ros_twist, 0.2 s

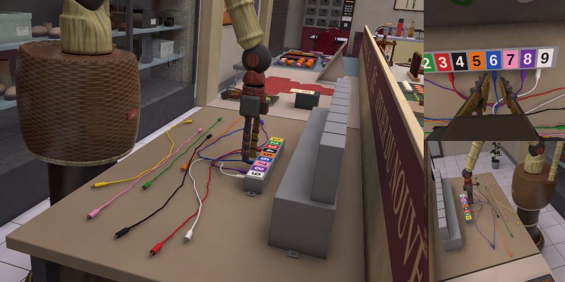R 605 -30 55, 1 0 -100, 0 -100 0, 26. Base. Camera 839 -1136 486, -28 90 -34, 94 32 7

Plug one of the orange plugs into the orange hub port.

twist: {linear: {x: -0.061, y: -0.013, z: 0.118}, angular: {x: -0.01, y: 0.00, z: -0.30}}
gripper: {position: 0.026}
cmd_vel: {linear: {x: 0.000, y: 0.000}, angular: {z: 0.00}}
